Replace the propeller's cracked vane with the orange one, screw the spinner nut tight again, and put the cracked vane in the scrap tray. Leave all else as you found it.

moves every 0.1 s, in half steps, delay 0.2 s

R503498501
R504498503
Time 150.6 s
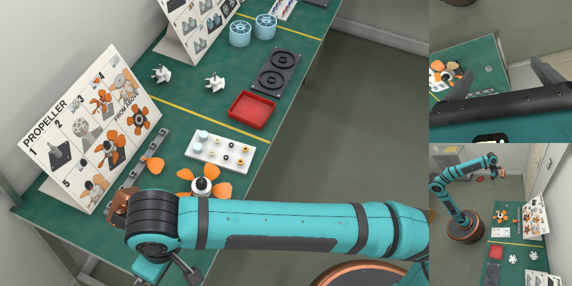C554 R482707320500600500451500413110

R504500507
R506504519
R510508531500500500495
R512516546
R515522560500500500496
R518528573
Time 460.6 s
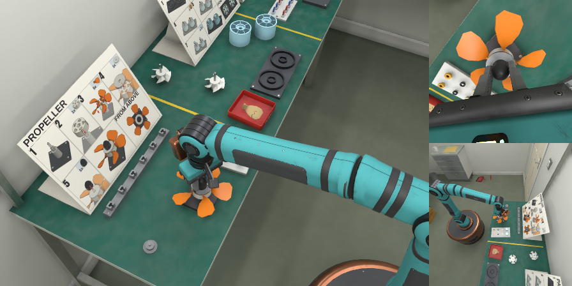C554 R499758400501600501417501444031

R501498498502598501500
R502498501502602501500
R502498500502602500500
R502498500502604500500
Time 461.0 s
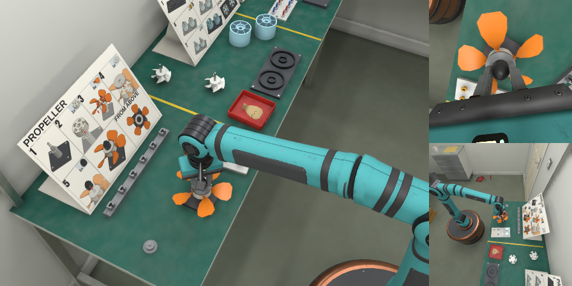C554 R498758400501600501402501483031

R502498500502604500500
R502498500502604500500
R502498499502604499500
R502498499501604502500
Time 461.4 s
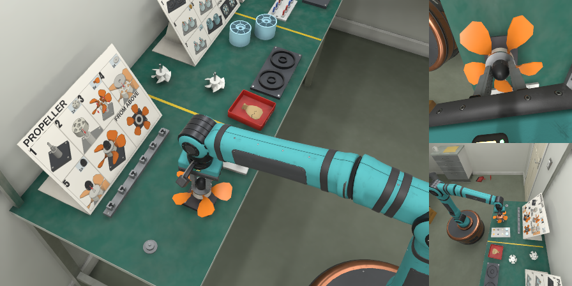C554 R498758400501600500407501537031

R502498499501604502500
R500498500501604501500
R500496500502604501500
R500496500502598501500
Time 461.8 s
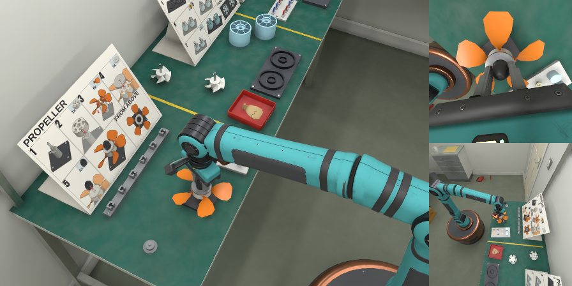C554 R498758400501600500447500585031

R502496501502572501500
R502496501502542501500
hold
hold
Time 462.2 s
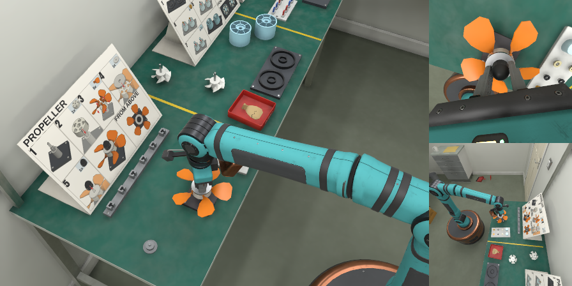C554 R498758400501600500486500599031

hold
hold
R502498500500500500517
hold
hold
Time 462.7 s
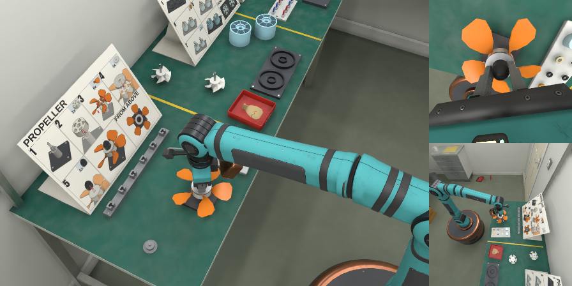C554 R498758400501600500490500599031

hold
hold
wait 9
R502498498500486500500
R502498498500462500500
